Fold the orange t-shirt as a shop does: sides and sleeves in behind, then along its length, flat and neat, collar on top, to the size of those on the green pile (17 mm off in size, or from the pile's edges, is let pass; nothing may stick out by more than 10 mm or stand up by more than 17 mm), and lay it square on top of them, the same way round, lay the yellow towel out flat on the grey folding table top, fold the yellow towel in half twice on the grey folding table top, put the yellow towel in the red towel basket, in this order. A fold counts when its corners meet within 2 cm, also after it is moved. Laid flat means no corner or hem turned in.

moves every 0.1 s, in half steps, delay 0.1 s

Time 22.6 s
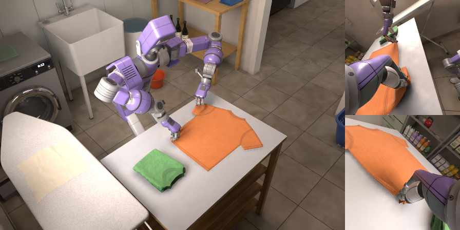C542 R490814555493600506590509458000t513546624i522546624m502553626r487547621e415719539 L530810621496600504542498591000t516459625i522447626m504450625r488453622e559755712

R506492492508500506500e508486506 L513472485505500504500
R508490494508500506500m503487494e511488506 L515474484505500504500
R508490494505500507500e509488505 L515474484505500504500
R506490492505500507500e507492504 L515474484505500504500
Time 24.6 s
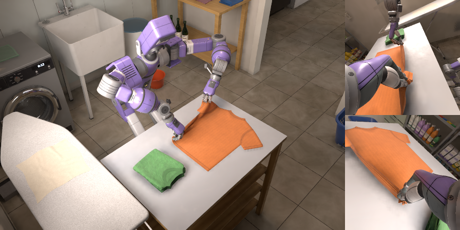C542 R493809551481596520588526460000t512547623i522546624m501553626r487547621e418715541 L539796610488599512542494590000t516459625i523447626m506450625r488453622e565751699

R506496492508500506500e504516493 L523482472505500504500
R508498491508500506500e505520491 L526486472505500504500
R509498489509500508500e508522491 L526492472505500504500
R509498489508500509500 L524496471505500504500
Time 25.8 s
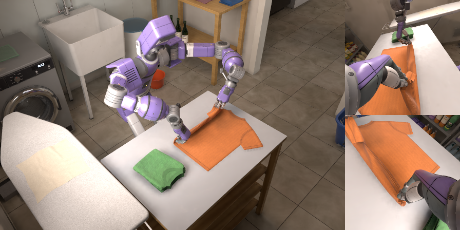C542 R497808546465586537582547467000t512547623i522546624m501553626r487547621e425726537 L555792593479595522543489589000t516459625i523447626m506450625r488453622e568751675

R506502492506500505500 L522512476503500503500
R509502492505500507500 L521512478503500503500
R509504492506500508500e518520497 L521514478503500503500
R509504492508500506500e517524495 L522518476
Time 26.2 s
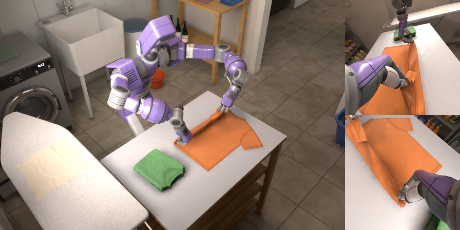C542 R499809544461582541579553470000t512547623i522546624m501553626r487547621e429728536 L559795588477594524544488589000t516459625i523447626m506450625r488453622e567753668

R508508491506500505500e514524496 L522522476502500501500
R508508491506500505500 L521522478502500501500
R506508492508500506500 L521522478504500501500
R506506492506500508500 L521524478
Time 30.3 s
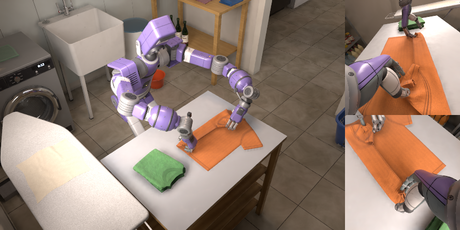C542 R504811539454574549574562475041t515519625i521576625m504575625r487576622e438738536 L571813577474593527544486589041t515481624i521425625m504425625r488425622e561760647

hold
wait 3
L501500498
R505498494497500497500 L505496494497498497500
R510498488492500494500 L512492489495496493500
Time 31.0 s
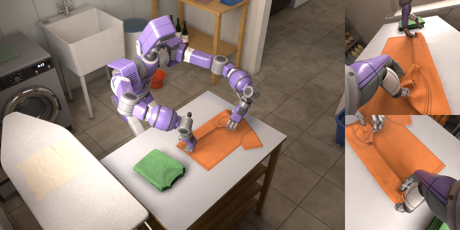C542 R504811539454574549574562475040t515519625i521575625m504575625r488575622e438738536 L571813576474593527543486589041t515481624i521425625m504425625r488425622e561760647

R513496487492500491500 L516492487496494492500
R512496489492500491500 L513492487495492493500
R511496486491500492500 L513492487494492492500
R511496486491500492500 L514492489495494491500
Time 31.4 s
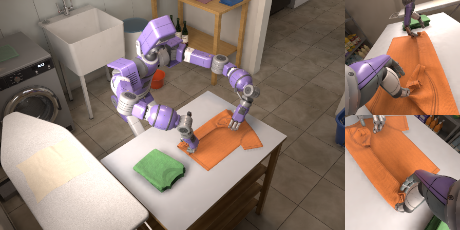C542 R507811536459580544578556471040t515519625i521575625m504575625r488575622e437738536 L574811573478595522538487592041t515481624i521425625m504425625r488425622e561759647

R513496487492500491500 L514492486494494492500
R511494486491500492500 L513490487494492492500
R511478486486504489500 L512478492495488491500
R513462487480510484500 L508462496495484491500
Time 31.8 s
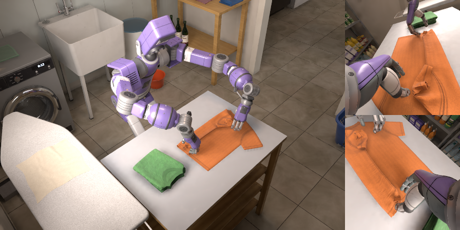C542 R509809532464585538581549467040t515519625i521575625m504575625r488575622e437736536 L577809570484597517532489594041t515481624i521425625m504425625r488425622e562758648

R513452487477512481500 L504454501492480491500
R510452488476510483500 L504456501490480490500
R511452486476510483500 L506454499492480488500e512470536
R511456486477510484500 L506456499493480489500e509468530
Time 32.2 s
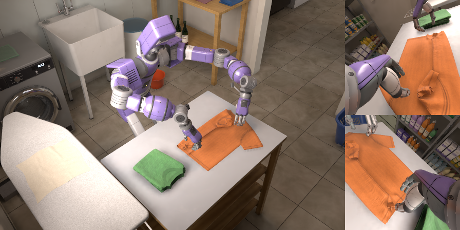C542 R513799529479595524583530454040t515519625i521575625m504575625r488575622e431728537 L579799570490599509517493598041t515481624i521425625m504425625r488425622e565753657

R511454486478510482500 L507454498492480491500e506472528
R511454486478510482500e479474506 L506456499492480491500e507476523
R513452487476512483500e481478508 L504454498492480491500e501474524
R510460488479510485500e486488504 L506462499495482491500
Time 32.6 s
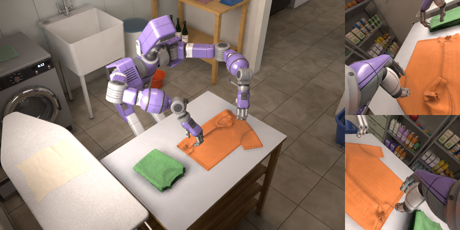C542 R516790525493599508582510443040t515519625i521575625m504575625r488575622e426721538 L580790569496600503501497600041t515481624i521425625m504425625r488425622e566747663

R506472492486506489500e489494501 L504474498495488493500
R503492497
L500500500
hold
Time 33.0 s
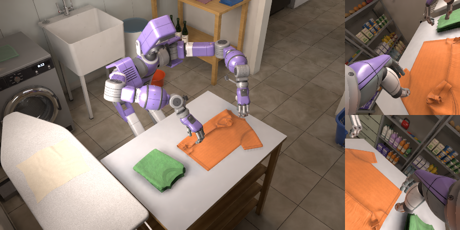C542 R517785524500600500580500440040t515519625i521575625m504575625r488575622e424720539 L581785569500600500494500600041t515481624i521425625m504425625r488425622e566743665

hold
L500500500
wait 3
R492514509t500503500i500498500m500498500r500498500 L492516509500514500500t500497500i500502500m500502500r500502500
R485530519500502500500t500505500i500495500m500496500r500495500 L485530519500528500500t500494500i500505500m500505500r500505500
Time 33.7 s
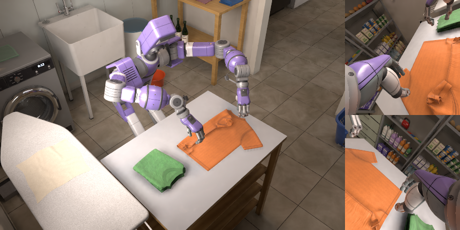C542 R517785524500600500580500440040t515519625i521574625m504575625r488575622e424720539 L581785569500600500496500600041t515481624i521425625m504425625r488425622e567743665

R482536522t500505500i500495500m500496500r500495500 L482534522500532500500
R482534522500502500500t500505500i500495500m500496500r500495500 L481534520500532500500t500495500i500505500m500505500r500505500
R484534520t500505500i500495500m500496500r500495500 L481534520500532500500t500496500i500505500m500505500r500505500
R484534520500502500500t500505500i500495500m500496500r500495500 L479534522500532500500t500496500i500505500m500505500r500505500
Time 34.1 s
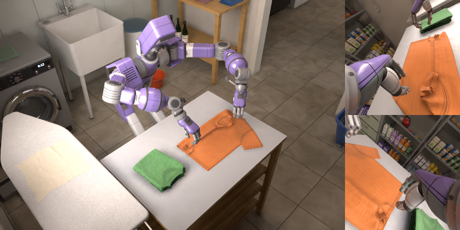C542 R513793529500600500579500439028t515525625i521568625m504570625r488569622e422721538 L577793574500600500520500598028t515475625i521431625m504431625r488431622e567749668

R482532522t500505500i500495500m500496500r500495500 L482534522500532500500t500495500i500505500m500505500r500505500
R482534522500502500500t500505500i500495500m500496500r500495500 L482534522502532501500t500495500i500505500m500505500r500505500
R484536520t500504500i500495500m500496500r500495500 L482534522502532501500t500495500i500505500m500505500r500505500
R484534520502502501500t500505500i500495500m500496500r500495500 L482532519500530500500t500495500i500505500m500505500r500505500
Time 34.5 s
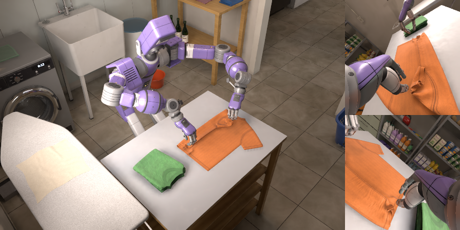C542 R510800533500600500578500438016t515532625i521562626m504565625r488562622e421724537 L573800579500600500543500590016t515469625i521438625m504438625r488438622e567754670

R489526514t500505500i500494500m500496500r500495500 L489528514500520500500t500495500i500505500m500505500r500505500e499510504
R495520506t499505500i500494500m500495500r500495500 L495522506500508500500t500495500i500505500m500505500r500505500e500504500
R496520502t499505500i500494500m500495500r500495500 L497520503500504500500t499495500i500505500m500505500r500505500
R499520502t500505500i500495500m500495500r500495500 L497520503500504500500t499495500i500506500m500505500r500505500
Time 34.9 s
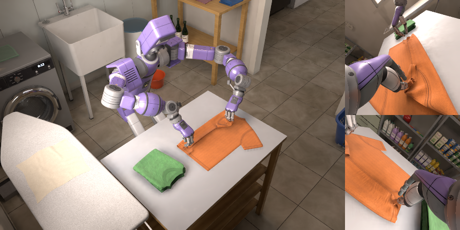C542 R508806536500600500578500437004t515537625i521555626m504559625r488556622e421727536 L571806581500600500554500584004t516463625i521444626m504444625r488444622e567756670

R499520502t500505499m500495500r500496500 L497518503500504500500t500495500i500505500m500505500r500504500
R499518502m500495500 L497518503500504500500t501494498i500504498m500502499
R499518502t500503500i500498499m500495500 L496518502t502483494i499510496m501505498
R499518502t501509497i499493497m500499499 L499518502t503472487i498517493m501508496r500504500
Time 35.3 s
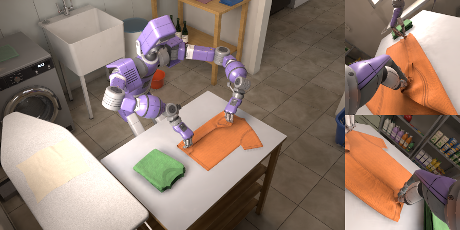C542 R507810536500600500578500437000t515541624i521552626m504553625r488551622e422729536 L570810582500600500557500582000t515458624i521448625m504449625r488449622e567759671

R500518500t502513496i499492497m500499499 L500518500t505467482i498521490m501510495r500504500
R500518500t503523490i498484494m501496497r500496500 L501518498
R500518500t505532482i498477489m501492495 L500518500
R500518500t506532482i499476489 L500518500
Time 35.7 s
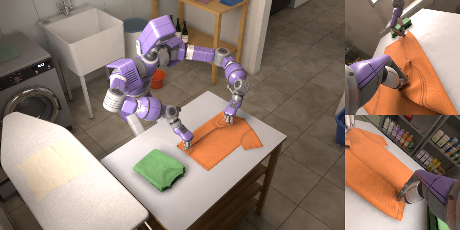C542 R507814536499600500578501437000t513545624i518552626m504552624r488549622e423731535 L570814582500600500557500582000t514453623i521449626m505450625r488453622e567760670

hold
Ri498477489
L502504501
hold
L500502500
R500488500 L500490500
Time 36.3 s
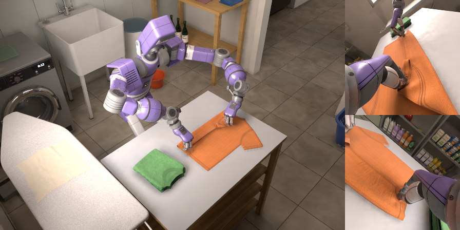C542 R507816536500600500578500437000t513547623i522549625m504552624r488547622e423732535 L570816582500600499557501582000t514453623i521449626m505450625r488453622e567761670

R500474500 L502476501
R501466498 L502468501
R501466498 L501466498
R506470492500502500500 L504472493500488500500e503478503
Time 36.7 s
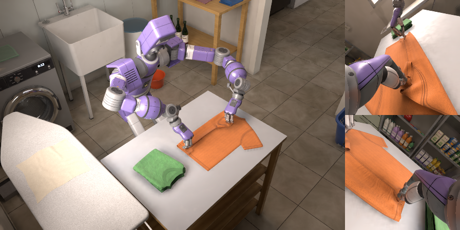C542 R507810536500600500578500437000t513547623i522549625m504552624r488547622e422729535 L570810582500600499557500582000t514453622i521449626m505450625r488453622e567760671

R514476486500504500500 L507476485502474501500
R517476483500506500500t505523489i498486493m500494498r500504500 L510476485500468500500
R515478481500506500500 L510476482500468500500t505475487i498519491m500508496r500496500
R515478481500504500500t506528485i498482491m501493496r500503500 L508476484500470500500t504476487i498518492
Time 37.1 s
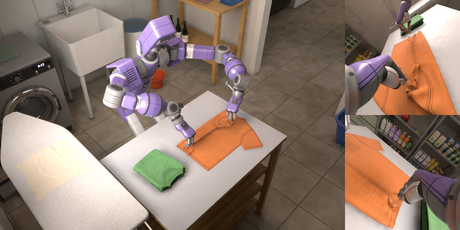C542 R510805533500600500576501435000t513547623i521551626m504552624r488549622e423726537 L572805579500600500540500591000t514453622i521449626m505450625r488453622e567756671

R516476480500504500500t505522489i499484493m501494497e509496502 L510478482500470500500t503483491i499513494m499505497
R515478481500506500500t504514493i500489495m500497498 L511478483500468500500t502491496i499508497m499503499
R515478481500506500500t502505497i498495498m499499500 L510478485500468500500t501498498i499504499m499501500
R515476481498506499500t501496500i498503501m499500500e510502500 L510476485498470499500t500503500i499501500m500499501
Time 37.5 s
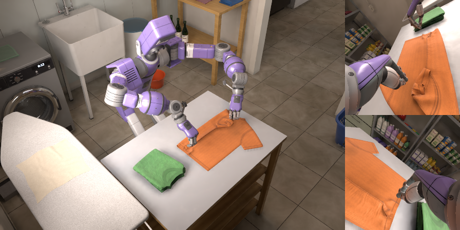C542 R513800529499600501573501432000t513550622i523547624m504554625r488551622e425725537 L574800575500600500518500598000t514453622i523449626m503450625r488449622e567752671

R515476481498506499500t501497501e505512497 L510478485500470500500
R515478481500504500500e507508498 L510476482500468500500
R515478481500504500500t502499500 L510476482500468500500
R515478481500506500500t502498500 L511476483500468500500
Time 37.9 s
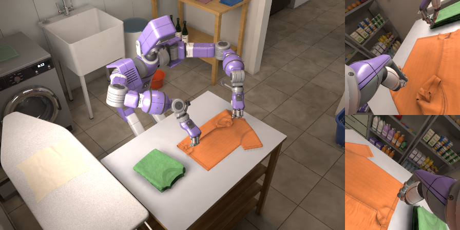C542 R517795525500600500571500429000t512547622i522549625m503554625r488551622e426725537 L576795572500600500494500600000t514457623i522449626m503450626r488449622e567748670

R514480483500506500500t501498500i501501501 L510480485500470500500e497480487
R509486489 L505488491500482500500e498484493
Lm500501499
Rm501500500 L500500500
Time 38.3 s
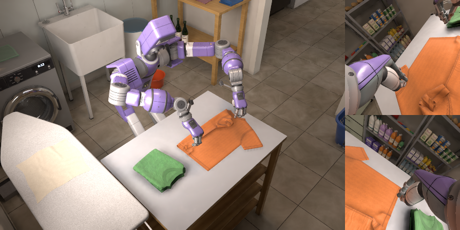C542 R519791522500600500568500427000t512546621i523549625m503554625r488551622e429724538 L578791569500600500477500597000t514457623i522449626m503450626r488449622e567744667

hold
Lt501498499m501501500
Rm500499500
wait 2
B504500500
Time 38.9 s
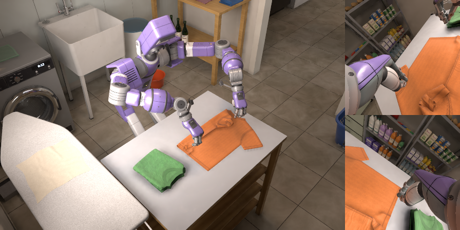C542 R519791522500600500568500427000t512546622i523549625m503554625r488551622e429724538 L578791569500600500477500597000t514457623i522449626m504450625r488449622e567744667

B516500499
B528500498
L505506494500500500500 B533500498
B525500499
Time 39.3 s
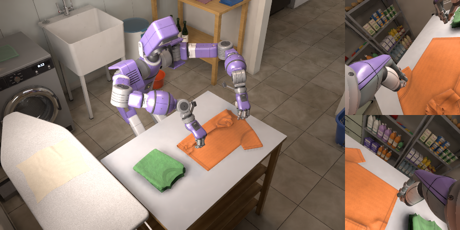C542 R524791516500600500568500427000t512546622i523549625m503554625r488551622e433724533 L583791563500600500478500597000t514457623i522449626m504450625r488449622e571744662

hold
hold
L495494506
hold
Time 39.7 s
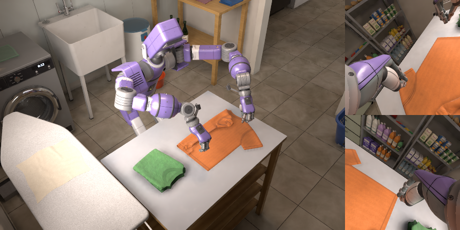C542 R527791512500600500568500427000t512546622i523549625m503554625r488551622e437724528 L586791559500600500478500597000t514457623i522449626m504450625r488449622e576744657

hold
Rm501499499 Li499502499
hold
hold
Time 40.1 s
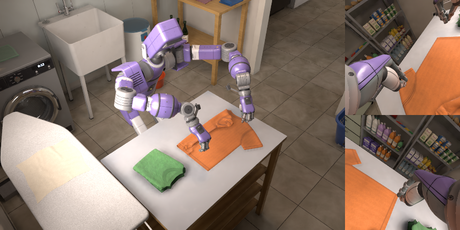C542 R527791512500600500568500427000t512546622i523549625m504554625r488551622e437724529 L586791559500600500478500597000t514457623i522449626m504450625r488449622e575744658

Rm500499500
hold
R501504498t500498500i501502501m500499500 L504502495500496500500i500501500
R506514492500504500500t500492501i501507502m500504500r499506500 L518512481500484500500t500505501i501495501m500495500r499494500
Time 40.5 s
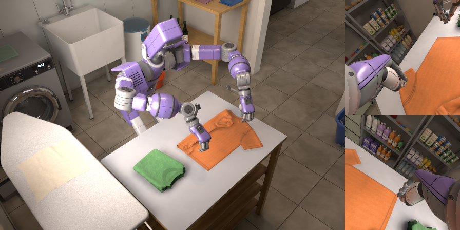C542 R527791512500600500568500427000t512546622i523550625m504554625r488551622e437724529 L586791559500600500477500597000t514457622i522449626m504450625r488449622e576744658

R510524485500506500500t500483502i501515502m500511501r499514501e515524494 L532524467500472500500t500514501i500492500m500489500r500486500
R512530482500506500500t500480501i500519501m500513500r500517500e512532492 L537528461500468500500t500518501i501485500m500486501r500484500
R512530482500506500500t501486501i499510499m500510500r501511500e516532493 L537526461500468500500i500485499m500487500
R514528483500506500500i499507498 L536522462500468500500
